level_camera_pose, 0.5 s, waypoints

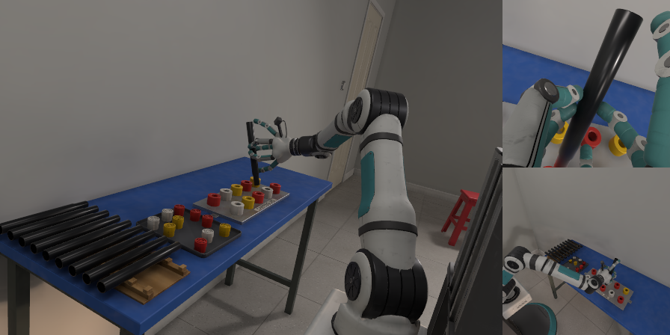R 58 282 1286, -84 29 46, 54 55 64, 66, tips 0 -18 146, 97 -32 140, 11 17 147, -50 68 147, -17 -7 147. Base. Camera 475, 4 26 96, 99 -17 0
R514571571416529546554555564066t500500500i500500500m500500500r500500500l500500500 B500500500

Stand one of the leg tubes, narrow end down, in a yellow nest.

R523571600432503573560559554051t500504498m491487492l506504498
